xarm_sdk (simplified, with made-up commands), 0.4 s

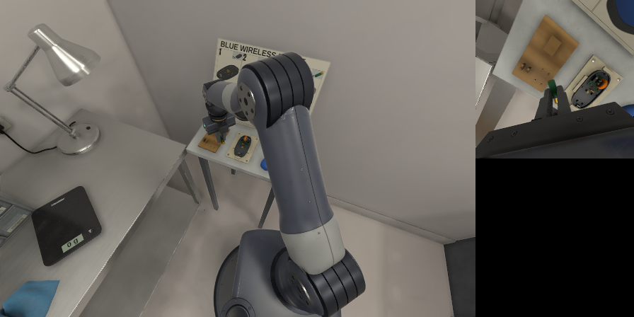R 489 322 911, 0 0 -100, 63 -78 0, 12. Base. Camera 10 167 1533, 53 10 -84, 18 -98 0
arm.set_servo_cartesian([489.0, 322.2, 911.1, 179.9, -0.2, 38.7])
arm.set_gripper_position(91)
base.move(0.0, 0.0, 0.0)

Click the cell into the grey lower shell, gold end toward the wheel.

arm.set_servo_cartesian([487.6, 296.3, 911.6, 180.0, 0.4, 80.1])
arm.set_gripper_position(1)
